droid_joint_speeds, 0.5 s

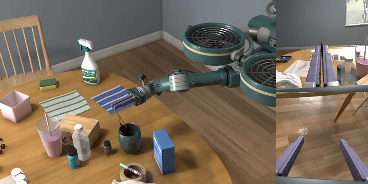R joints 6 35 -15 132 -122 78 -29, 308 -75 142, 34 63 -70, 92 -36 12, 80. L joints 90 66 -126 78 -163 106 126, 286 631 277, -15 99 6, 99 15 0, 4. Torso joints 533. Camera -913 1193 1255, 72 -40 -57, -52 -85 -5

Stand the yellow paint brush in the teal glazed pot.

[0.00, 0.00, 0.00, 0.00, 0.00, 0.00, 0.00, 0.00, -0.80, -0.61, 0.12, -0.86, 0.29, -0.24, 0.45, 1.00, 0.000]
